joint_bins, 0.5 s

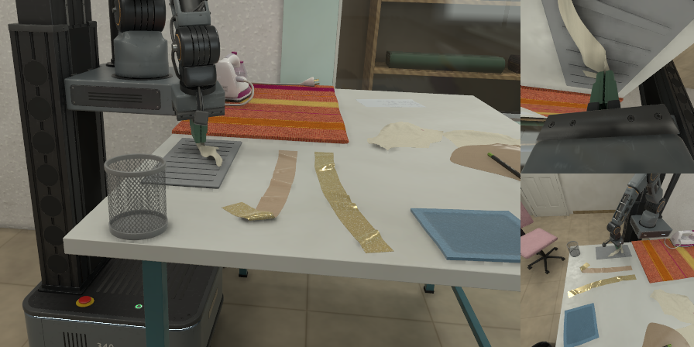R joints 58 40 107 8 49 0, 283 -322 797, -6 28 -96, -90 -44 -7, 1. Torso joints 458. Camera 505 -1299 1067, -9 94 -33, 99 11 3

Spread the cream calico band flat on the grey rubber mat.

137 127 100 109 174 155 0 128
